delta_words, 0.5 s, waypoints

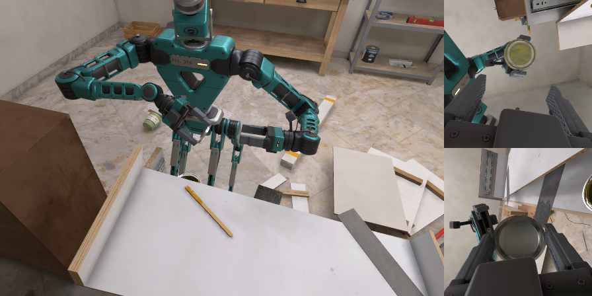R -56 579 662, 79 42 -46, -54 82 -19, 79. L 88 572 650, -99 -3 17, -15 -36 -92, 94. Camera 846, 2 70 71, 100 -3 0

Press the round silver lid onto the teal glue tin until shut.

R left 5 down 20 near 20 tipaway 8 cw 6 tipleft 19 close 10 L right 62 up 33 near 6 tipaway 0
